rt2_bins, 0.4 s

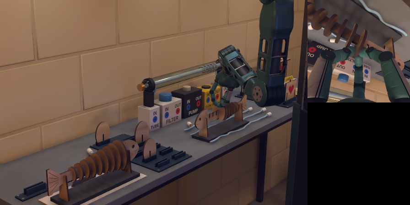R 128 -360 126, 21 -28 -94, 80 61 0, 6, tips 0 -16 153, 8 4 150, -8 4 151. Base. Camera 781 1484 711, -20 -94 -29, -98 20 0

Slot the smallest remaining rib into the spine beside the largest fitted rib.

0 128 129 143 128 128 128 239 128 127 128 130 129 127 126 129 128 128 128 128
